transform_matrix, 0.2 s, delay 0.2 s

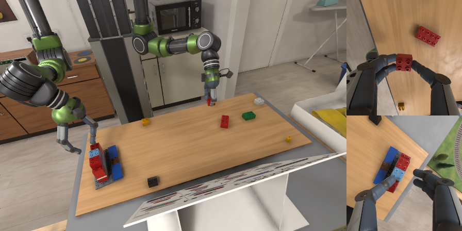R 546 -44 149, 34 9 -93, 73 -65 21, 36, tips 0 -27 145, 12 27 146, -12 26 146. L 345 435 98, -1 2 -100, 100 -8 -1, 25, tips 0 21 144, 12 -22 146, -12 -21 146. Camera 941 230 547, -76 4 -64, 13 99 -9
right matrix: 0.586 0.733 0.345 0.546 0.757 -0.647 0.091 -0.044 0.290 0.208 -0.934 0.149; gripper: 0.036; thumb: 0.000 -0.027 0.145; index: 0.012 0.027 0.146; middle: -0.012 0.026 0.146
left matrix: 0.079 0.997 -0.010 0.345 0.997 -0.079 0.020 0.435 0.019 -0.012 -1.000 0.098; gripper: 0.025; thumb: 0.000 0.021 0.144; index: 0.012 -0.022 0.146; middle: -0.012 -0.021 0.146

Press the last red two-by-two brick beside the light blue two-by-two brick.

right matrix: -0.018 0.797 0.603 0.514 0.975 -0.121 0.189 -0.065 0.224 0.591 -0.775 0.164; gripper: 0.037
left matrix: 0.411 0.912 -0.009 0.384 0.912 -0.411 0.019 0.325 0.014 -0.016 -1.000 0.112; gripper: 0.010; thumb: 0.000 -0.006 0.133; index: 0.012 0.004 0.135; middle: -0.012 0.004 0.135
